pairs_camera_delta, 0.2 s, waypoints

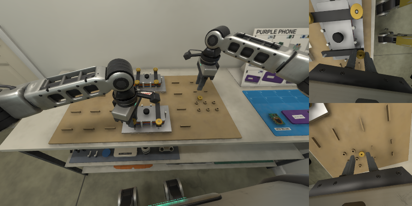R 212 -87 552, 0 64 76, 8 -76 64, 33. L -82 68 439, 0 64 76, -27 73 -62, 23. Base. Head -10 50. Camera 474, 0 -64 -77

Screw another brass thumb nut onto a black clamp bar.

R: position x=+0 y=+0 z=+0 rotation rx=+0.0 ry=+0.3 rz=+0.4 | L: position x=+0 y=+3 z=+4 rotation rx=+0.0 ry=-0.3 rz=-0.4 grip=-23 | base forward=+0 left=+0 turn_left=+0.0
